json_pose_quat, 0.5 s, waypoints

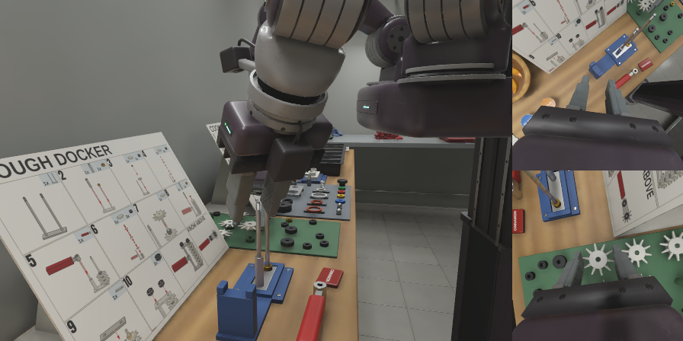R 386 -27 54, 6 52 -85, 99 -11 1, 54. L 312 347 213, 30 -44 -84, -83 -56 0, 32. Base. Camera 246 719 326, 16 -97 -19, -99 -16 -2
{"right": {"position": [0.386, -0.027, 0.054], "rotation": [0.181, -0.717, -0.640, -0.207], "gripper": 0.054}, "left": {"position": [0.312, 0.347, 0.213], "rotation": [0.130, 0.847, -0.452, 0.248], "gripper": 0.032}, "base": [0.000, 0.000, 0.000]}

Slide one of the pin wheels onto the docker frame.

{"right": {"position": [0.359, 0.043, 0.191], "rotation": [0.162, -0.774, -0.571, -0.221], "gripper": 0.042}}
